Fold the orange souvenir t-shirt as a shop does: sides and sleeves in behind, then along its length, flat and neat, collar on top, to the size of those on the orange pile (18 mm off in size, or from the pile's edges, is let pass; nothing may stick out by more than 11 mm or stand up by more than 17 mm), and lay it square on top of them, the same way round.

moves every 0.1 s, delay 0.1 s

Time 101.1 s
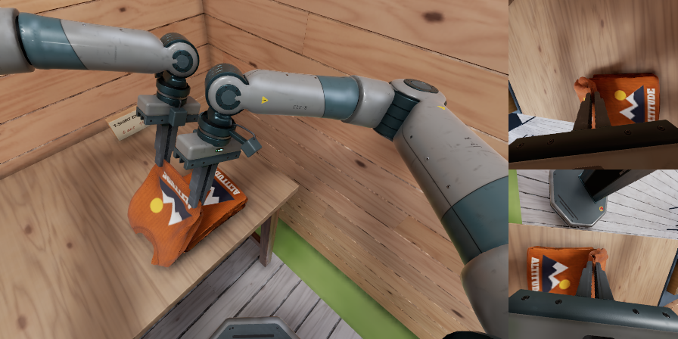C551 R470617321466589470433455441007e576570341 L444617351466589470567545559007e396533330

R512511509496500504500 L512511510497500504500
R512512509496500504500 L512512509497500504500
R511512509497500504500 L511511509497500504500
R511511508497500504500 L511511508497500504500
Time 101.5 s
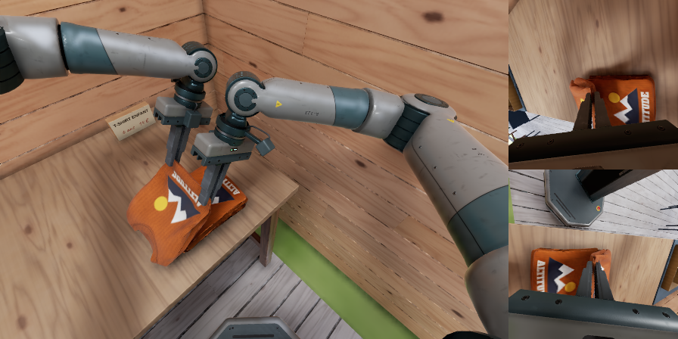C551 R474622326461586466436448443007e583576338 L448622356461586466564552557007e405537334

R511510508497501504500 L510510508497500504500e528511511
R510510508497501504500 L510510508497500504500e528511510
R510510508497500504500 L510509508497501504500e528511509
R510510508497500503500 L510510508498501503500e526512508
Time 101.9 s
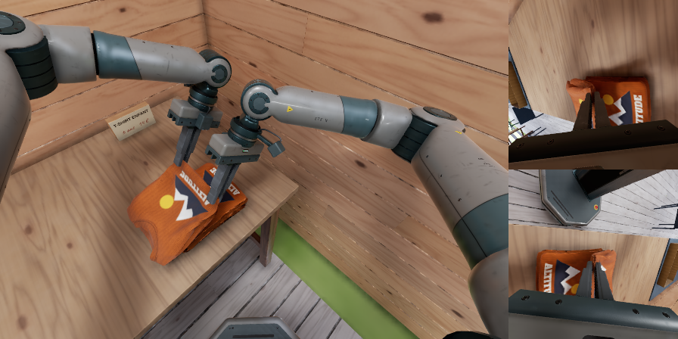C551 R478626329457583463438444446007e589581336 L451626358457582463562557554007e414541338

R509509508497500503500 L509509508498500503500
R509508507498500503500 L509508507498500503500
R509508506498500503500 L509508506498500503500
R509508506498500503500 L508507506498500503500
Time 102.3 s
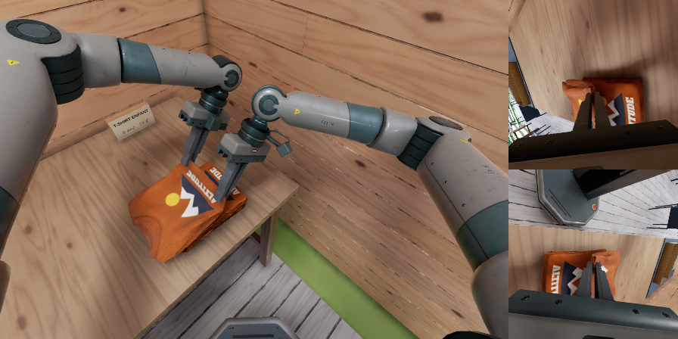C551 R481629332454580460440439448007e593585333 L455629361454580460560561553007e422545340

R508507506498500503500 L507507507498500503500
R507507506498500502500 L507507506498500503500
R507506506498500502500 L507506506498500503500
R506505505498500502500 L507505505
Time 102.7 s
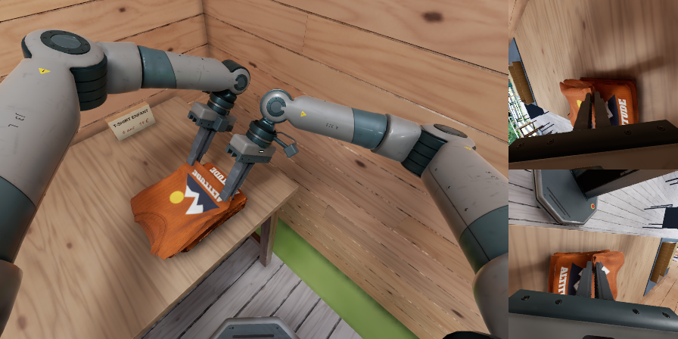C551 R484632334452577458442436449007e595587331 L457632364452577458557564551007e430549341

R506505505498500502500 L506505505499501502500
R506505505498500502500 L505505504499501502500
R505505504 L505504504498500502500
R503503502499500501500 L503502502499500501500
